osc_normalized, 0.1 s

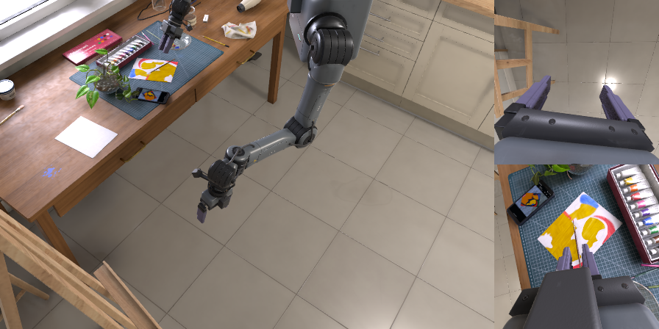R 583 -447 91, 46 39 -80, 64 -77 0, 22. L 412 459 92, 15 -2 -99, -79 -60 -11, 94. Base. Camera 429 1268 1344, -10 -62 -78, -99 11 3

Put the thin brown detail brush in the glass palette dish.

[0.041, 0.041, -0.068, -0.005, 0.008, -0.003, 0.52, 0.000, 0.000, 0.000, 0.000, 0.000, 0.000, -1.00, 0.000, 0.000, 0.000]
